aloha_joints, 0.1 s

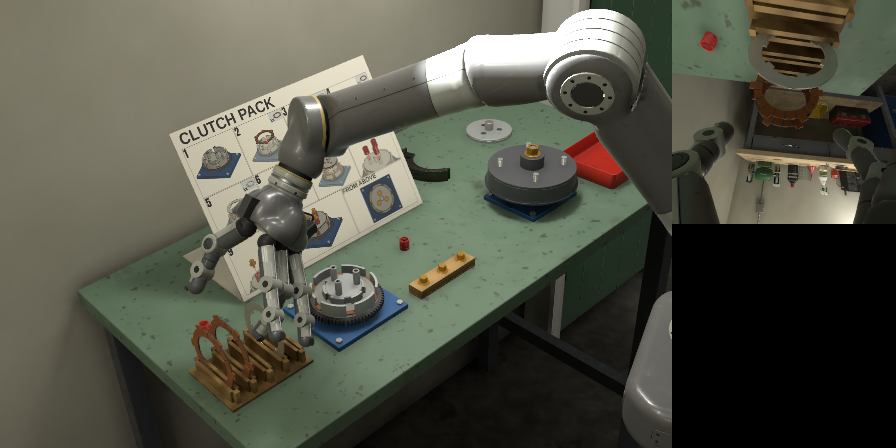R joints -34 29 -31 91 46 68 153, 689 289 137, 24 63 -74, -95 31 -4, 121, tips 0 -73 176, 30 124 157, 0 71 178, -30 122 160. Torso joints 623. Base. Camera 56 1055 897, 42 -72 -55, -88 -46 -7
[-0.596, 0.514, -0.540, 1.591, 0.807, 1.190, 2.665, 0.79, 0.000, -0.073, 0.176, 0.030, 0.124, 0.157, 0.000, 0.071, 0.178, -0.030, 0.122, 0.160, 0.623, 0.000, 0.000, 0.000]

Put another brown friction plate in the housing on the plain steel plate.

[-0.600, 0.530, -0.542, 1.585, 0.823, 1.200, 2.721, 0.80, 0.000, -0.073, 0.176, 0.030, 0.124, 0.157, 0.000, 0.071, 0.179, -0.030, 0.126, 0.156, 0.623, 0.000, 0.000, 0.000]
